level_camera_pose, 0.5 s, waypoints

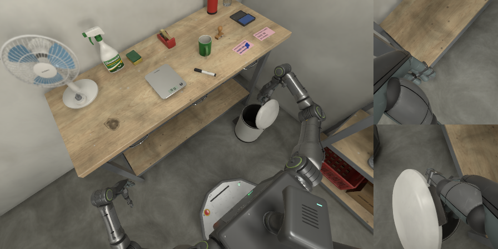R 538 1076 695, 46 84 -28, -87 49 4, 0, tips 76 114 95, 27 96 124, 5 100 133, -15 93 126, -37 82 109. L -418 1059 62, 27 89 -37, 25 -43 -87, 114, tips 18 13 147, 25 -124 148, 5 -125 149, -15 -125 145, -33 -123 122. Camera 1645, -7 90 44, 100 8 0
R635769424546584472413549504000t500500500i500500500m500500500r500500500l500500500 L396765265527589463525457413114t500500500i500500500m500500500r500500500l500500500

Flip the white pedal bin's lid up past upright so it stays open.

R650761404548581466412547490000t500500499i500499500
